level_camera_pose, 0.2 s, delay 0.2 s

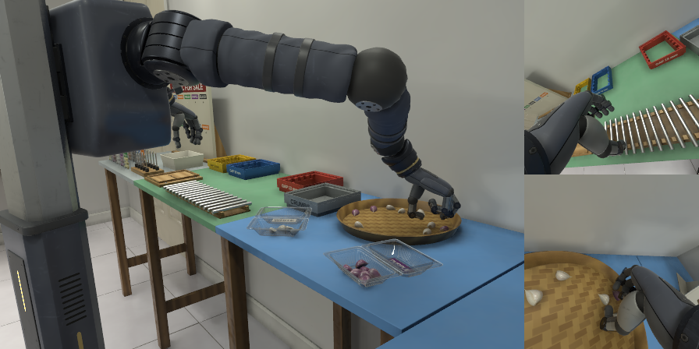R 377 332 897, 0 100 0, 98 0 -19, 19, tips 17 23 107, 17 71 108, 6 43 74, -10 41 66, -21 39 60. L -245 167 1283, 0 100 0, -65 0 -76, 60, tips 15 -10 124, 21 -84 125, 4 -84 125, -12 -85 122, -27 -87 109. Camera 352, -1 22 98, 100 5 0
R594583474500600500598500481019t500500500i500500500m500500500r500500500l500500500 L439542571500600500435500424060t500500500i500500500m500500500r500500500l500500500

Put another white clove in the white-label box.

R594585475500600500598500481015t500505499i500496500l500500499
